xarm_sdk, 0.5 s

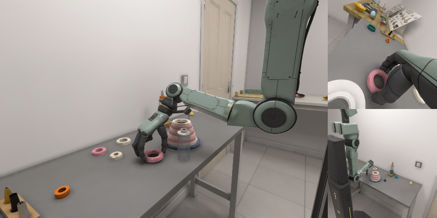R 419 176 28, 1 2 -100, 30 95 2, 73, tips 20 7 149, 31 99 150, 8 98 150, -13 50 72. Camera -10 541 329, 68 -70 -22, -72 -70 -3
arm.set_servo_cartesian([419.2, 176.3, 27.5, 178.8, 0.0, 162.7])
arm.set_gripper_position(538)
arm.move_thumb(19.6, 6.7, 148.6)
arm.move_index(30.7, 99.1, 150.4)
arm.move_middle(8.0, 98.4, 149.9)
arm.move_ring(-13.4, 50.4, 72.2)

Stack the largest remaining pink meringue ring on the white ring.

arm.set_servo_cartesian([419.1, 176.3, 34.2, 178.8, 0.0, 162.7])
arm.set_gripper_position(427)
arm.move_thumb(19.7, 13.7, 149.3)
arm.move_index(30.5, 96.6, 150.3)
arm.move_middle(8.0, 95.5, 149.3)
arm.move_ring(-13.4, 49.9, 72.6)
